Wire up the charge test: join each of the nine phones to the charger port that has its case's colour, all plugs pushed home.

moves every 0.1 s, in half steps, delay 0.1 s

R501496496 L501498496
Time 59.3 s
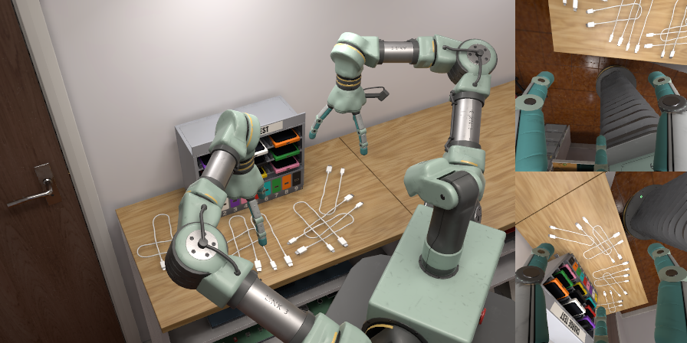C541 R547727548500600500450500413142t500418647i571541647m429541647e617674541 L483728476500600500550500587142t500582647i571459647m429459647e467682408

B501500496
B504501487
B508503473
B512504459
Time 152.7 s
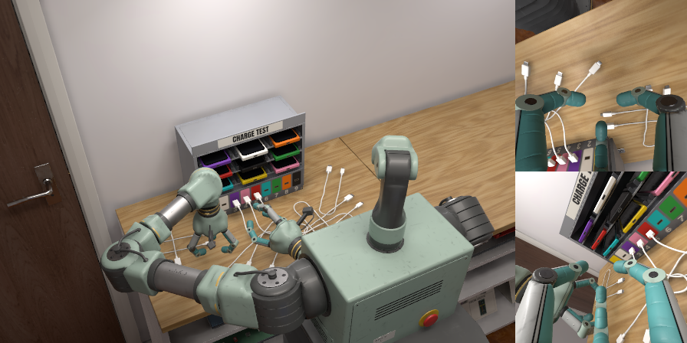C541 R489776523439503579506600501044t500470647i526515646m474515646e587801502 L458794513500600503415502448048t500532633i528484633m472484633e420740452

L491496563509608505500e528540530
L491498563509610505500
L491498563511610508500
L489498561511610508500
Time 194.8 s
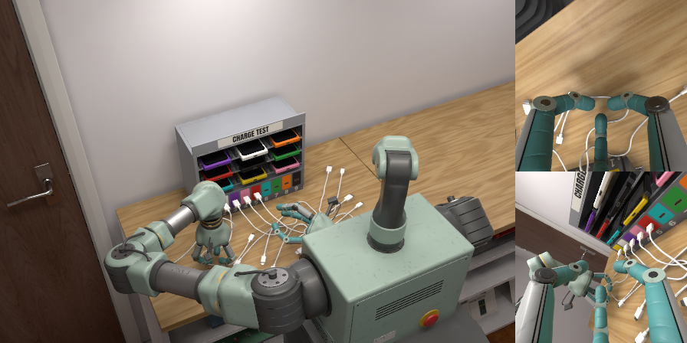C541 R506778524414500551500600500044t500470647i526515647m474515647e621785520 L459807511500600500410500456021t500519633i516491632m485491633e421742453

L502528498500500500500t500498499i497502499m504502499
L502518498t500497498i495503497m506503497
L502510498t500500501i500500501m500500501
Lt500500501
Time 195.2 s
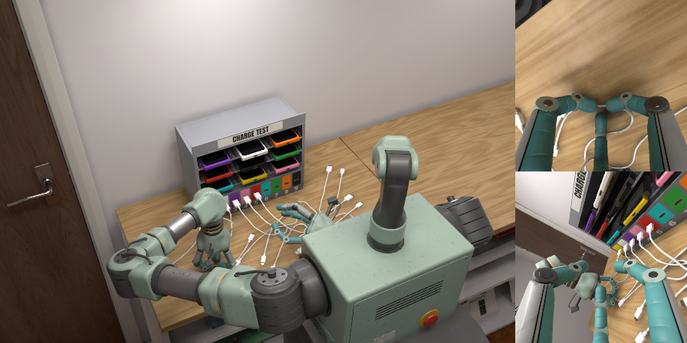C541 R506778524414500551500600500044t500470647i526515647m474515647e621785519 L459812511500600500410500456013t500516631i512493630m489493630e422746452

hold
Lm498499501
Lt500501501i503498502
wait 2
Lt500496501i497501502m505503500
hold
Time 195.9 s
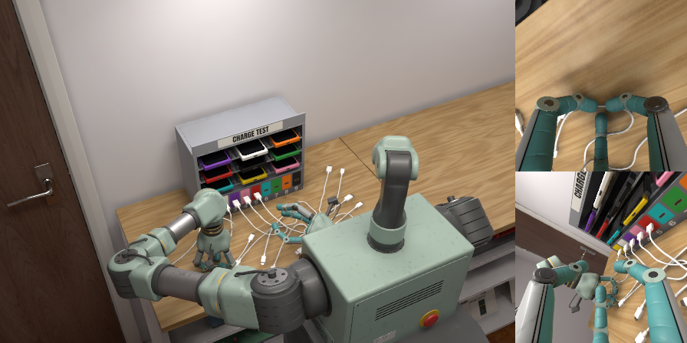C541 R506778524414500551500600500044t500470647i526515647m474515647e621785520 L459812511500600500410500456015t500516632i512493631m486492633e422746452

Lt500496501i497502501
Lt500501500i501500500m505503500
Lt500502499m505503499
hold
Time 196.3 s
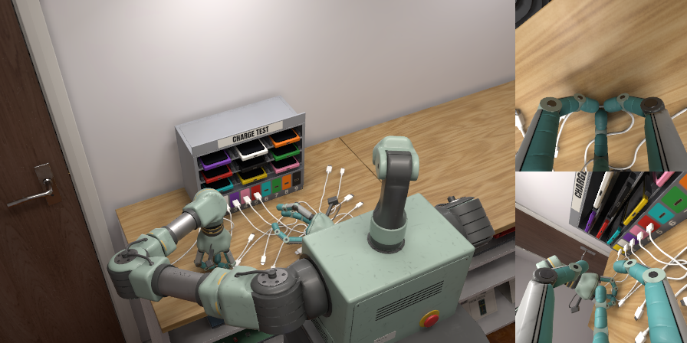C541 R506778524414500551500600500044t500470647i526515647m474515647e621785520 L460812511500600500410500456008t500515633i511494632m493496633e422746452

Li501499501m505503500
hold
L500500498m504502500
Lt500498499i498500500m502502498
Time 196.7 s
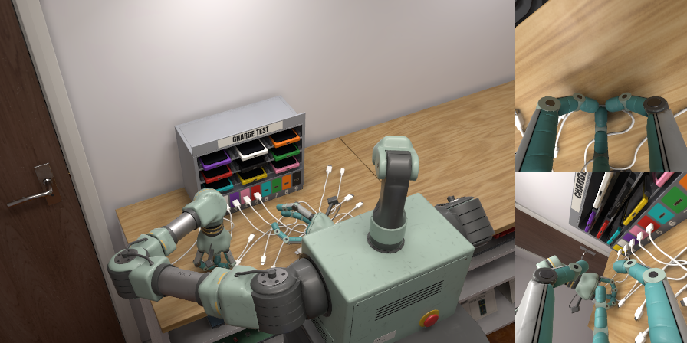C541 R506778524414500551500600500044t500470647i526515647m474515647e621785520 L460812511500600500410500456006t500516632i512494632m496498633e422746452

Lt500493497i493503496m507504493
Lt500490494i488506491m512507488
Lt500489493i486507490m513508487
hold
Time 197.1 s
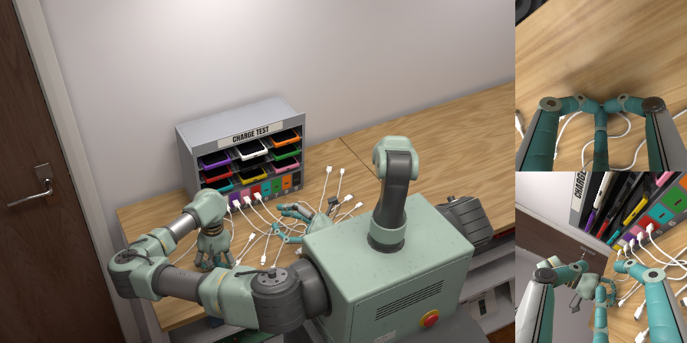C541 R506778524414500551500600500044t500470647i526515647m474515647e621785520 L460813511500600500410500456002t500512631i510495630m498499631e422746452

Lt500491494m512507489
Lt500491494i488506492
hold
Lm513508489
Lt500490494
Li488506491
Lm513508488
Li487506491
hold
L498498498
L495496495t500490493
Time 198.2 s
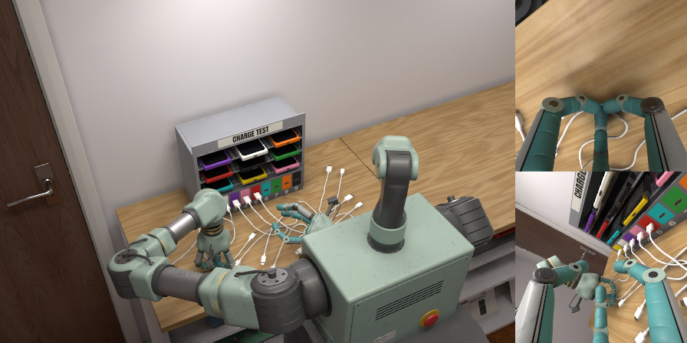C541 R506778524414500551500600500044t500470647i526515647m474515647e621785520 L460812511500600500410500456000t500512632i509496631m499499632e422746452

L483494492
L468494483i487507490
L449492476m514509487
L432494468e479500449
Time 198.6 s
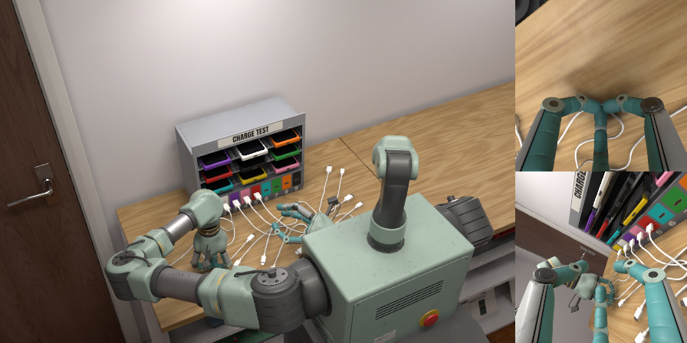C541 R506778524414500551500600500044t500470647i526515647m474515647e621785520 L455812509500600500410500456000t500511632i509496631m499499632e420746449

L424494465
L424496465
L434496470
L451498477
